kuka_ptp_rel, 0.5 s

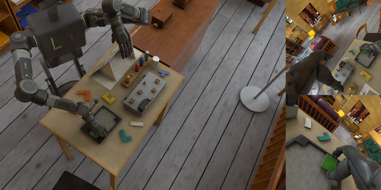R joints 92 18 -122 80 -133 35 -104, 599 -40 27, 11 2 -99, 93 34 11, 52, tips 15 13 124, 24 80 125, 6 80 125, -10 43 56, -22 41 51. L joints 115 42 -57 106 86 -115 60, 397 191 479, 0 0 -100, -100 0 0, 96, tips 15 12 123, 21 -106 124, 4 -106 125, -13 -107 122, -28 -104 102. Torso joints 325. Base. Camera 1139 -256 1495, -37 35 -86, 54 84 10

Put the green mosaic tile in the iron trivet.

R: PTP_REL {A1 -0.11, A2 0.09, A3 0.04, A4 0.08, A5 -0.36, A6 -0.09, A7 0.14}
R: GRIP(61.0)
R: SET_thumb({thumb_x -0.2, thumb_y -7.1, thumb_z 0.1})
R: SET_index({index_x 0.0, index_y 4.4, index_z 0.1})
R: SET_middle({middle_x 0.0, middle_y 5.3, middle_z 0.1})
R: SET_ring({ring_x 0.0, ring_y -1.5, ring_z 0.0})
